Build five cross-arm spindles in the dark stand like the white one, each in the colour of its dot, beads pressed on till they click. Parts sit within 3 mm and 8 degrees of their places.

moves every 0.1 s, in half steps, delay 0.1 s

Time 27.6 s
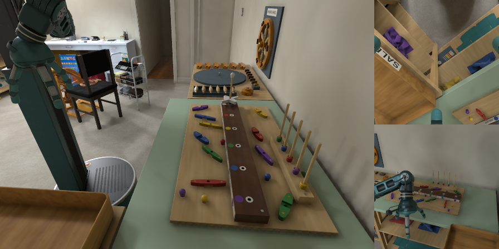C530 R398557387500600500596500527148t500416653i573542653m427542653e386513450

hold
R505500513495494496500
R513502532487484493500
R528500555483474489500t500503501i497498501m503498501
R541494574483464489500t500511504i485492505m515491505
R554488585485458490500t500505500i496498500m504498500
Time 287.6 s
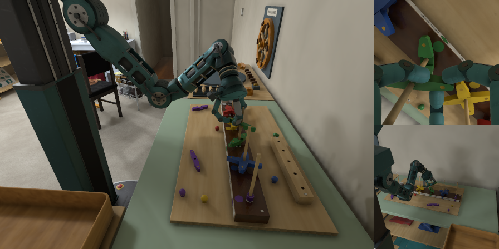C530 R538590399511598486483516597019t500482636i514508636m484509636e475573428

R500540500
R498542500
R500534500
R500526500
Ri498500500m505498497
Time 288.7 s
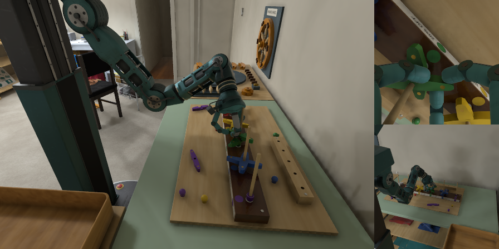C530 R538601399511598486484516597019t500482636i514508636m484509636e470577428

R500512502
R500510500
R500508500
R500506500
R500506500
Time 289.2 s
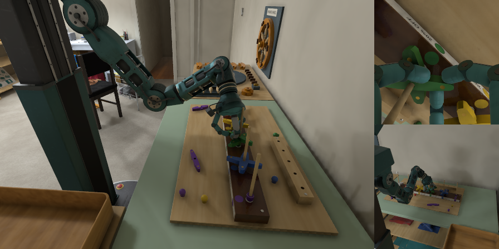C530 R538603399510598485487516598019t500482636i514508636m484509636e470577429

Rt500501500i499500499m504499498
Rm501500499
Rt500499500i501500500m499500500
Rt500498500i501501500m499501500
Rt500497500i502501500m498501500
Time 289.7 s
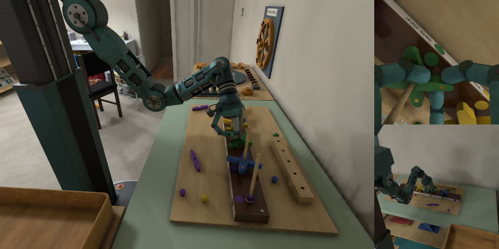C530 R538604399510598485487516598019t500482635i514508636m483510636e470577429

Rt500496501i503502500m498501500
Rt500495501i503502500m497502500
Rm498501500
Rt500496501
hold
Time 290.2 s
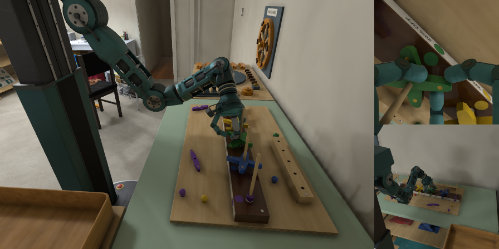C530 R538604399510598485487516598027t500478635i517510636m480511636e470577429

hold
R500490500t500498502
R500480500
R500482500t500500501i502501500
Rt500502500
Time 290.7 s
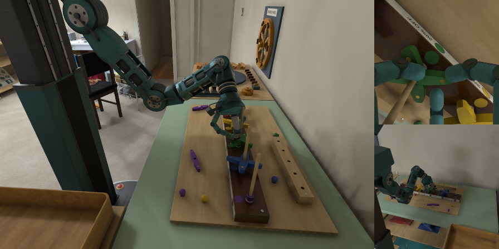C530 R538602399510598485487516598029t500475637i518510636m480512636e470577429

hold
hold
R502472500i499500500m501499500
R502442500t500503499i497498499m504498498
R500416500t500501500i499500500m501500500
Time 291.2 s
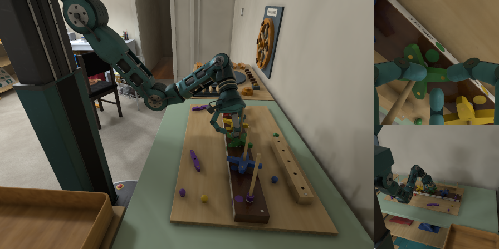C530 R538599399510598485487516598029t500477636i520511636m480512636e472576429

R500404500t500503499i497498499m503498499
R502394500t500501501i500500501m500500501
R509398504500498500500t500501499i498499499m502499499
R542430516500488502500t500500501i501500501m499500501
R576466529502476502500
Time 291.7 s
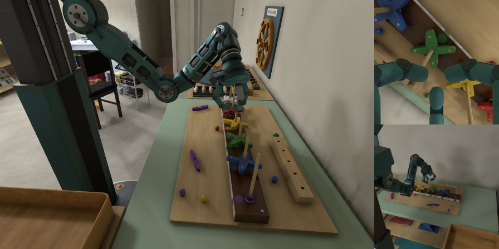C530 R539575400511598485487516598024t500480636i517510636m483510636e483566428

R598492537502470502500
R602502540502470502500
R602506540504470501500
R602504540504468499500
R602504540504470497500
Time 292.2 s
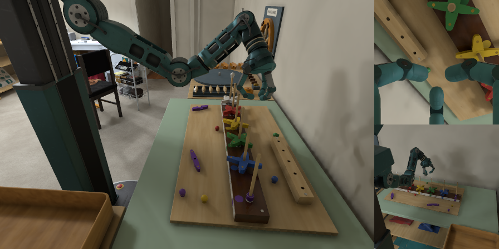C530 R562571408511599490463513592024t500480637i518510636m482510637e494552431

R600504539504472497500
R585506534502478498500
R569504529502484498500
R547504521502490498500
R522502510
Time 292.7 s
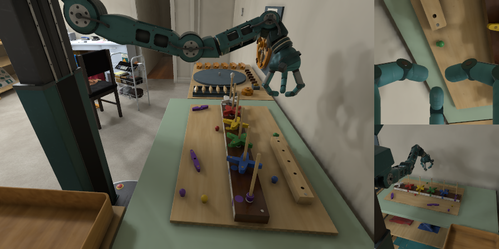C530 R585572417512599494444511582024t500480637i518510636m482510637e503530434

R507502503
hold
hold
R500504500
R500512500e500510500
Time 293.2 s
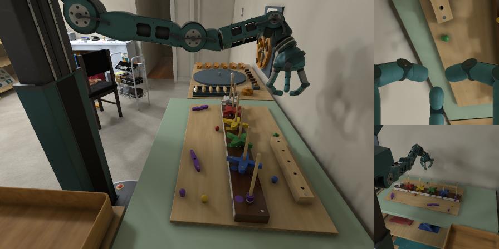C530 R588572419513599495443512581024t500480637i518510636m482510637e504524434

R500524500e500524500
R500538500e500536500
R500548500e500542500
R500546500e500540500
R500542500e500538500
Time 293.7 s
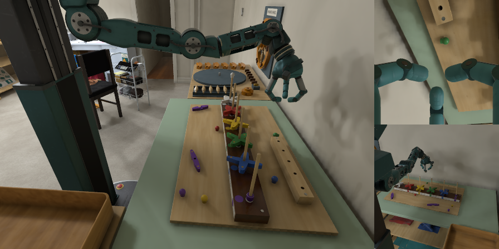C530 R588579419513599495443512581024t500480637i518510636m482510637e504531434

R500536500e500536500
R500536500e500536500
R500538500e500538500
R500538500e500538500
R500536500e500538500
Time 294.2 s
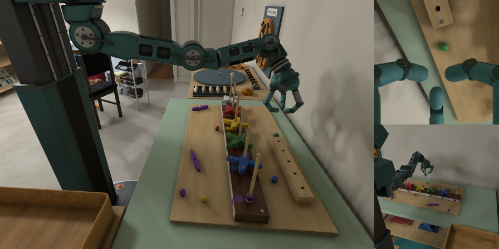C530 R588590419513599495443512581024t500480637i518510636m482510637e504541434

R500538500e500538500
R500538500e500538500
R500538500e500538500
R500538500e500538500
R500536500e500538500
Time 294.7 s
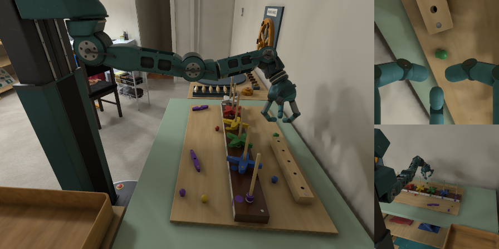C530 R588600419513599495443512581024t500480637i518510636m482510637e504551434

R500538500e500540500
R500536500e500540500
R500528500e502536500
R500514500e502522500
hold
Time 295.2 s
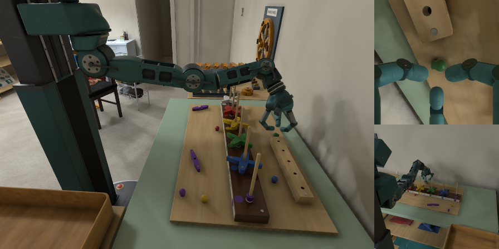C530 R588609419513599495443512581024t500480637i518510636m482510637e504561434

hold
hold
hold
R500518500
R500534498
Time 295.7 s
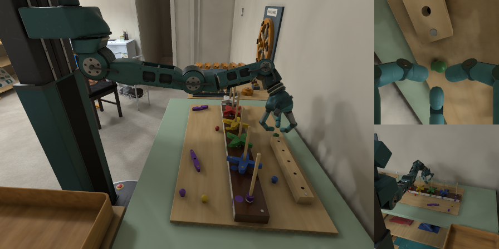C530 R588609419513599495443512581024t500480637i518510636m482510637e504562434

R498536498
R500526498
R500518500
R500512500
hold
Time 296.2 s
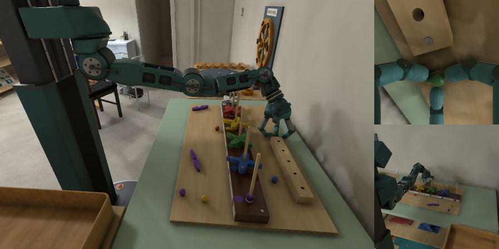C530 R588616419513599495443511581024t500480637i518510636m482510637e504564434

hold
hold
Rt500505500i496498500m504497500
hold
Rt500505500i496498500m505497500
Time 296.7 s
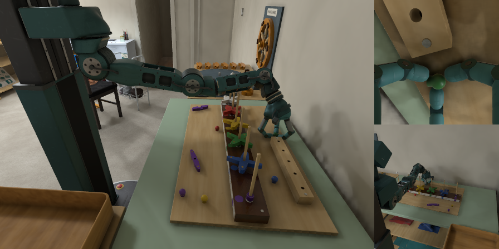C530 R588617419513599495443512581021t500482637i516509636m484509637e504564434

Rt500505500i496498500m502499500
Rt500501499i498499499m502499499
Rt500502497i496497496m505497496
Rt500503496i493496495m508496494
hold
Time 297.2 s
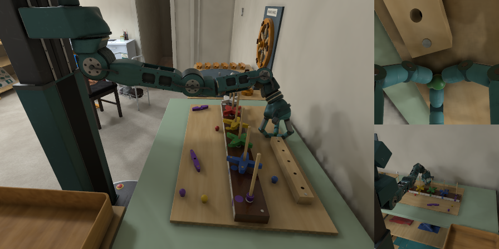C530 R588617419513599495443512581015t500485636i514508636m485508637e504564434

R500498500i495497497
R500492500
R500484500
R500478500
R500472500
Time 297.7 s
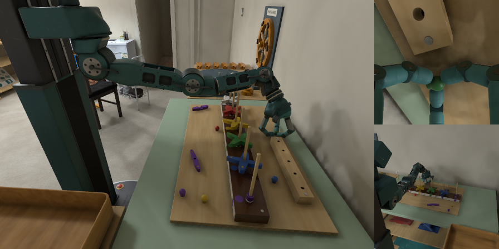C530 R588615419513599495443512581014t500485635i513507635m486508636e504564434

R500468500
R500474500
hold
hold
hold
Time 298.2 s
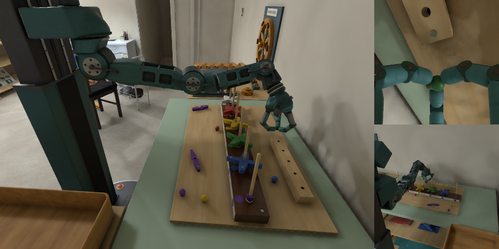C530 R588609419513599495443512581014t500485635i513507635m486508636e504562434

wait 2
R500492500e500494498
R500482500e500482498
R500466500e500468498
R498456498e500460498
R498446500e500452500
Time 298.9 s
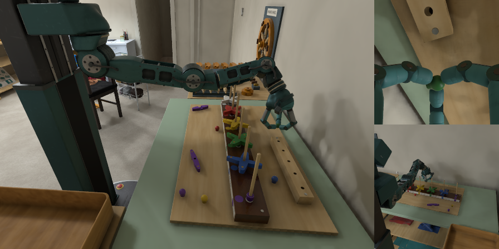C530 R588606419513599495443512581014t500485635i513507635m486508636e504559434

R500444500e500450500
R500454500e500454500
R500458500e500456498
R500458500e500456500
R500456500t500502499i495498497m507495494e500456500
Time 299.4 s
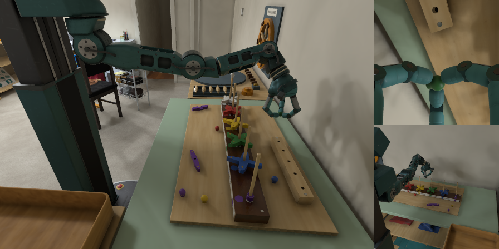C530 R588593419513599495443511581014t500485635i513507635m486508636e504547434

R500454500e500456500
R500458500e500458500
R500460500e500458500
R500458500i495499497m507495494e500458500
R500458500i495499497m507495494e500458500
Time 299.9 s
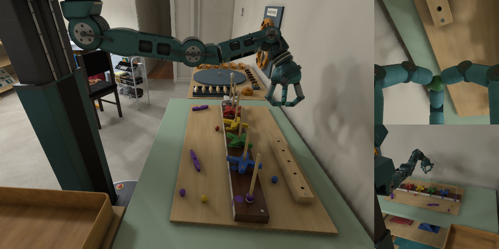C530 R588582419513599495443512581014t500485635i513507635m486508636e504535434

R500460500i495499497m507495494e500460500
R500468500i495499497m507495494e500462500
R500478500i495499497m507495494e500470498
Ri495499497m508495494e500484498
Ri495499498m508495495
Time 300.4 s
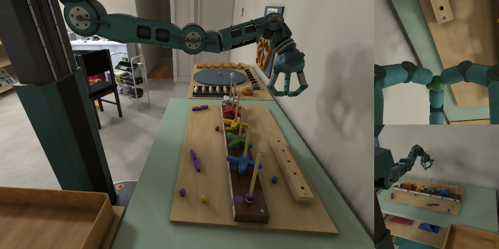C530 R588572419513599495443512581014t500485635i513507635m486508636e504525434

Ri495499498m508495495
R500498500i495499498m508494495
Ri495499497m508494494
R496498499500502500500i495499497m508494494
R489498494501516496500i495499497m508494494
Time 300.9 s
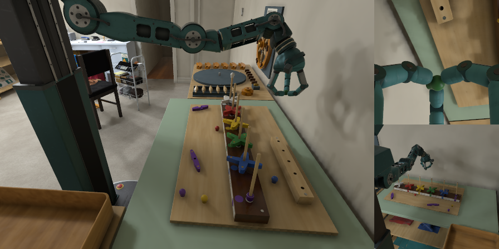C530 R588572419513599495443512581014t500485635i513508635m486508636e504525434

R481498490504530489500i495499497m508494494
R479496488503538487500i495499498m508494494
R477496488503538487500i495499498m508494494
R480496490505536487500i495499498m508494494
R480500490505536487500i495499497m508494494
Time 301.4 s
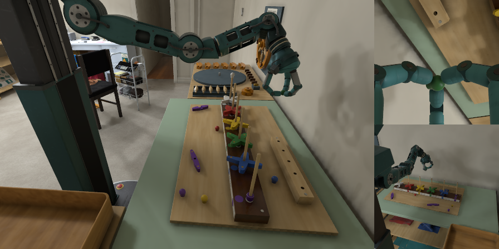C530 R584571416520598494465513593014t500485635i513508635m486508636e502534434

R481498488505538487500i495499497m508494494
R483498489507538486500i495499497m508494494
R484498491507536486500i495499498m508494494
R484498491507536486500i495499498m508494494
R482498491509534484500i495499498m508494494
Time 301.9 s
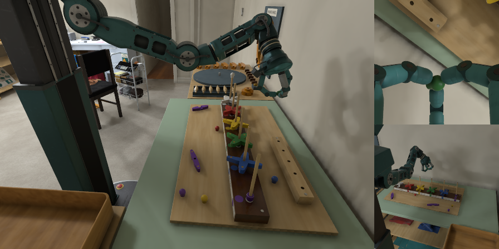C530 R579571413531595491499510600014t500485635i513508635m486508636e499541434

R484498491511534483500i495499498m508494494
R484498491510534481500i495499498m508494494
R486498493510532480500i495499497m508494493
R486500493510530478500i495499497m508494494
R486500493509528476500i495499497m508494494
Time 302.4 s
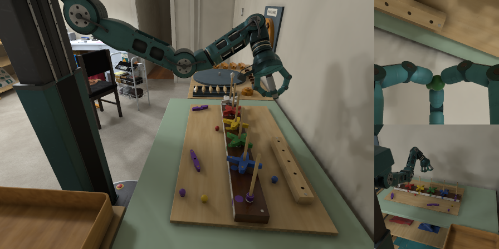C530 R575571411543590488530498595014t500485635i513508636m486508636e496547434

R487500495511526473500i495499498m508494494
R487500495510526471500i495499498m508494494
R487500495510524471500i495499498m508494494
R487500495512524471500i495499497m508494494
R489500494514522470500t500502500i495499497m508494494
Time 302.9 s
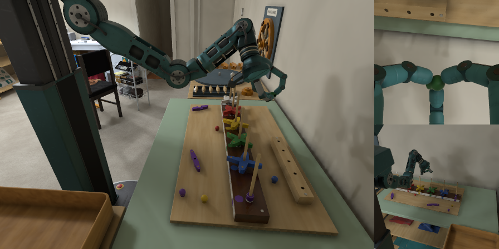C530 R572570409560578483549480585014t500485635i513508636m486508636e490557433

R489500494514522470500i495499497m508494494
R489500494517522472500i495499497m508494493
R487500495519522472500t500502499i495499497m508494494
R486500493519520474500i495499498m508494494
R488502492519520474500i495499498m508494494
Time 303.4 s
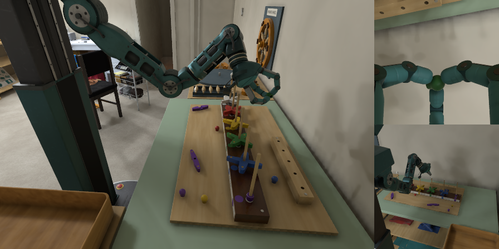C530 R570570408575563480557454569014t500485636i513508635m486508636e484565432

R488500492521520473500i495500498m508494494
R487500495523520473500i495499497m508494494
R487500495523518475500i495499497m508494494
R488500492526518476500i495499497m507494494
R486500491526518476500i495500497m507494494
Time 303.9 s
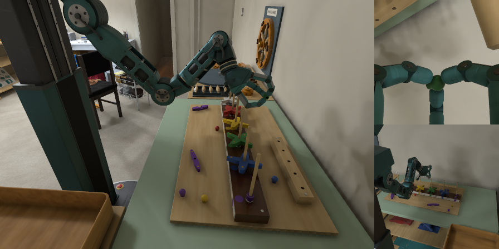C530 R566569406585548476553430547014t500485636i513508636m486508636e477572430

R486500493528518478500i495500498m507494494
R486500493528516478500i495500498m507494494
R486498493530516479500i495500498m507494494
R486498493530516479500i495500497m507494494
R486498493531516481500i495500497m507494494
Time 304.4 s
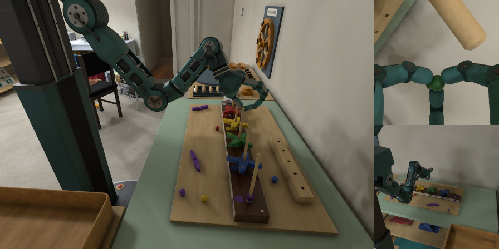C530 R563569404589536472542411519014t500485636i513508636m486508636e471577427

R486500491531514481500i495500497m507494494
R486500491531514481500i495500498m507494494
R486498491533514481500i495500498m507494494
R484498491533514483500i495500498m507494494
R484498491534514485500i495500498m507494494
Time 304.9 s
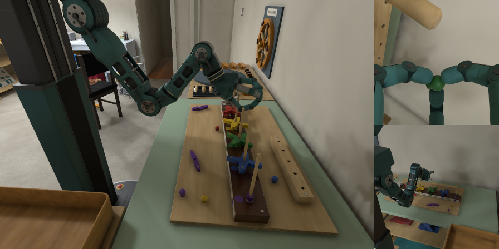C530 R559568402591529469527404487014t500485636i513508635m486508636e465580425

R484498491534514485500i495500498m507494494
R484498491534514485500i495500498m507494494
R484498491534514487500i495500498m507494494
R481498490535514491500i495500498m507494494
R481496490535514493500i495500498m507494494
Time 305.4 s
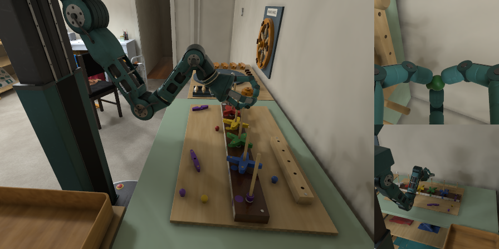C530 R555568399590527466511411456014t500485636i513508636m486508636e460583422

R481496488536516495500i495500498m507494494
R481496488536516495500i495500498m507494494
R481498488535516493500i495500497m507494494
R479498488533516491500i495500497m507494494
R479502488529516490500i495500497m507494494
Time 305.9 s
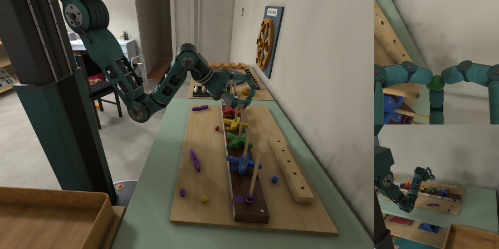C530 R550567396587534463498429429014t500485636i513508636m486508636e457584419

R481504490522512487500i495500498m507494494
R491504494512506491500i495500498m507494494
R498500498i495500498m507494494
Ri495500498m507494494
Ri495500498m507494494
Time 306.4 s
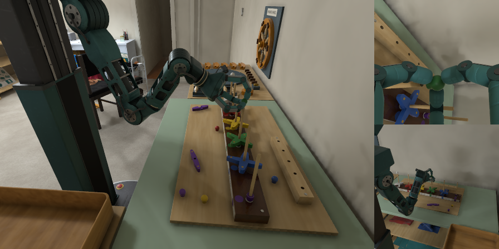C530 R546568394586533462486443419014t500485636i513508635m486508636e452586419

R500502500i495500498m507494494
R498506498i495500498m507494494
R498510498i495500498m507494494
R500512498i495500498m507494494
R500510500i495500498m507494494
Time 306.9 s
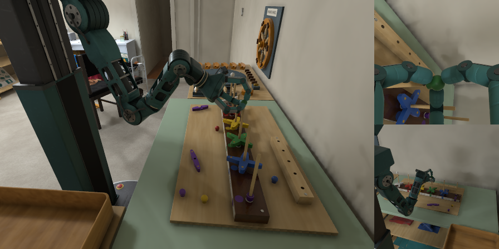C530 R546569394586534461486442419014t500485636i513508636m486508636e451586419

R500510500i495500498m507494494
R500512500i495500498m507494494
R500512500i495500498m507493494
R500512500i495501498m507493494
R500508500i495501498m507493494
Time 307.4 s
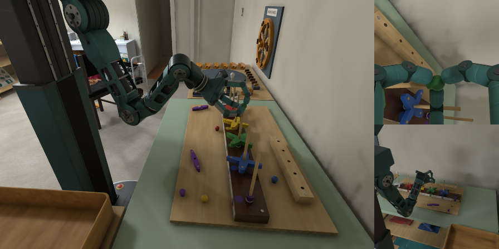C530 R546572394586534461486442419014t500485636i513508636m486508636e449587420

Ri495501497m507493494
Ri495501497m507493494
Ri495501498m507493494
Ri495501498m507493494
Ri495501498m507493494
Ri495501498m507493494
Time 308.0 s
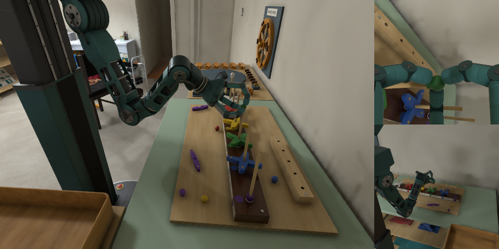C530 R546572394586533461486442420014t500485636i513508635m486508636e449587420

Ri495501498m507493494
Ri495501498m507493494
Rt500501499i497500499m504496497
Rt500501500i499500500m501500500
Rt500499500i501500500m499500500
Rt500498500i501501500m499501500
Rt500497500i502501500m498501500
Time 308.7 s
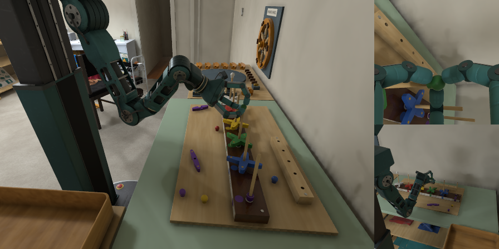C530 R546572394586533461486442420016t500485636i514508636m485509636e449587420

Rt500497500i502501500m498501500
Rt500497500i503502499m497502499
Rm498501500
Rt500498500i501501500
Rt500498500
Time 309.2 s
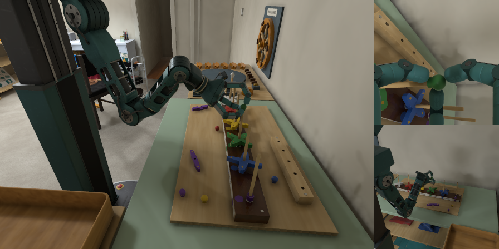C530 R546573394586534461486442419023t500481636i518510635m482510636e449587420

R495498503i500500501
R483492508
R474488512
R468488515
R474492512
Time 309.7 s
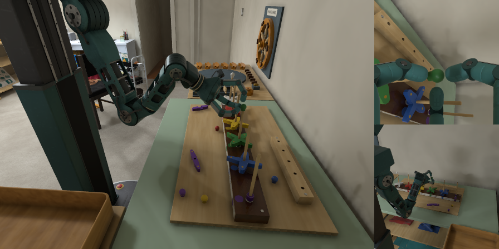C530 R543571395586533462486442419025t500479636i518510636m482511636e447588421

R487494507
hold
hold
hold
R500496498
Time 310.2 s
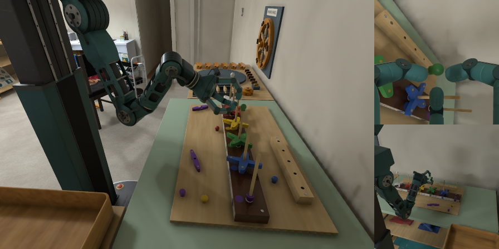C530 R540570397586533462486442419025t500479636i518510636m482511636e446589422

R500484500e500484500
R500468500e500468500
R500462500e498458502
R500470500e498466500
R500484500e498482500
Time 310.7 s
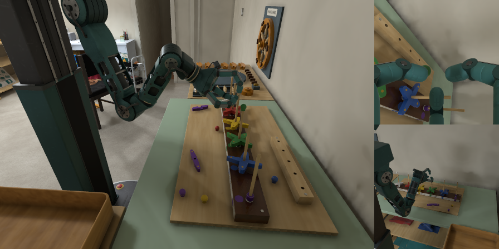C530 R540564397586533461486442419025t500479636i518510636m482511636e446583421

hold
hold
hold
hold
R500500500487496505500t500505500i496498500m504498500
R502500500471490508500
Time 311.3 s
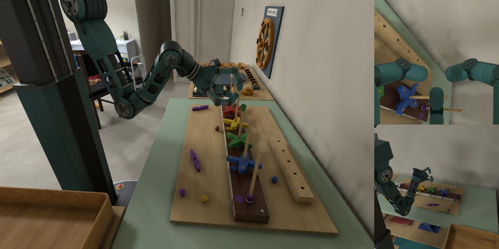C530 R540563396586533461487442420025t500479636i518510636m482511636e446581421

R502500500464488505500m504498500
R502502500463488499500t500504500i496498500m504498500
R502502500461490498500i496498500m504498500
R500502498461490498500t500503500
R500502500461492500500t500501499i498499498m503498498
